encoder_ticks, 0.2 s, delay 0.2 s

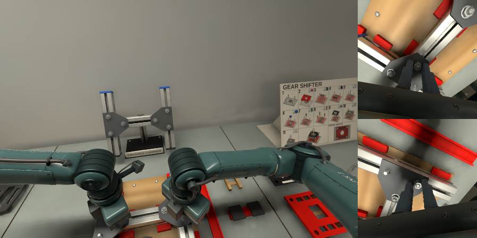R joints 60 28 -79 128 -114 102 147, 293 -63 924, 0 0 -100, -80 -60 0, 19. L joints 91 36 -109 126 79 -75 -152, 323 107 922, 0 1 -100, -90 -44 0, 19. Torso joints 438. Base. Camera 115 -16 1382, 79 -15 -59, -18 -98 0
2727,2370,1150,3500,754,3214,3721,19,3081,2455,813,3486,2952,1190,317,19,438,0,0,2048

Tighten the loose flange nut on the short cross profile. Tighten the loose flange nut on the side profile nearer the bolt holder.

2745,2373,1135,3502,764,3201,3594,19,3082,2456,815,3487,2955,1188,454,19,437,0,0,2048
